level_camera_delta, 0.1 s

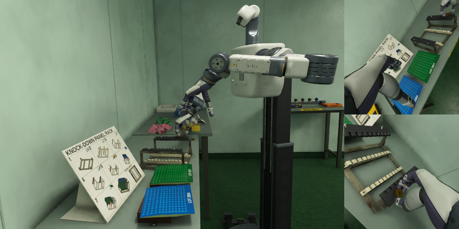R 49 384 1538, 1 100 -1, -98 1 -18, 18, tips 15 30 124, 24 65 125, 6 62 125, -10 43 56, -22 42 51. L 98 161 995, 0 100 0, 81 1 -59, 96, tips 15 12 123, 21 -106 124, 4 -106 125, -13 -107 122, -28 -104 102. Base. Camera 1336, -1 16 99, 100 5 0

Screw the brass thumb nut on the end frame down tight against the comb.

R498501501501563501486t503519494i498490497m500494497r500500500l500500500 L499500500 B500500500
